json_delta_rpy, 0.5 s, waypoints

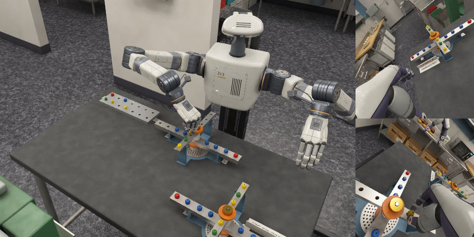R 525 -41 140, 1 1 -100, 23 97 1, 4, tips 15 32 124, 16 57 126, 6 45 64, -10 42 57, -22 41 52. L 557 383 212, 0 0 -100, -100 0 0, 96, tips 15 12 123, 21 -106 124, 4 -106 125, -13 -107 122, -28 -104 102. Base. Camera 1465 308 971, -73 -32 -61, -41 91 2

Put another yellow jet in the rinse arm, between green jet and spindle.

{"right": {"position": {"x": 2.4, "y": 2.3, "z": -1.9}, "rotation": {"roll": 0.0, "pitch": -0.1, "yaw": 0.4}, "grip": 0.00, "thumb": {"thumb_x": 0.4, "thumb_y": 9.8, "thumb_z": -2.0}, "index": {"index_x": 1.1, "index_y": -9.1, "index_z": -3.0}, "middle": {"middle_x": 0.0, "middle_y": 0.0, "middle_z": -0.1}, "ring": {"ring_x": -0.3, "ring_y": -0.5, "ring_z": -0.4}, "little": {"little_x": 0.6, "little_y": -0.8, "little_z": 0.4}}, "left": {"position": {"x": -0.2, "y": 0.2, "z": 0.2}}, "base": {"forward": 0.0, "left": 0.1, "turn_left": 0.0}}
